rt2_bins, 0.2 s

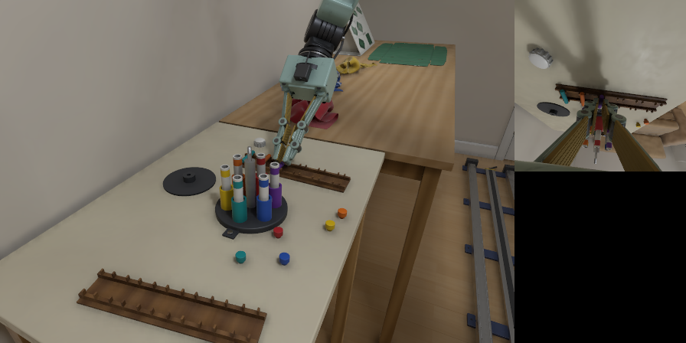R 767 -228 39, 2 71 -71, -100 2 0, 10. Camera 497 432 407, 40 -77 -50, -89 -45 -2

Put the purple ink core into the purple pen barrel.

0 128 128 128 128 128 128 255
